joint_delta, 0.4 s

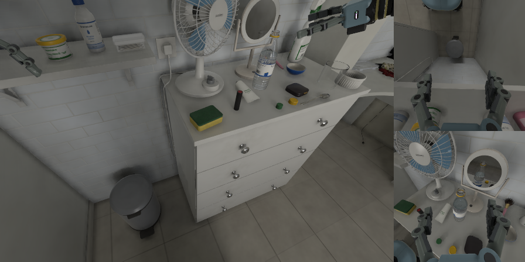R joints 13 59 72 -71 53 -66, 566 -545 1184, 77 44 -46, 52 -85 6, 104. L joints 53 0 61 0 -114 0, 614 241 1145, 0 0 -100, 0 100 0, 104. Torso joints 654. Head -21 46. Camera 146 -30 1334, 64 -25 -72, -37 -93 0

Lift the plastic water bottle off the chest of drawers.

R495428440495471458500
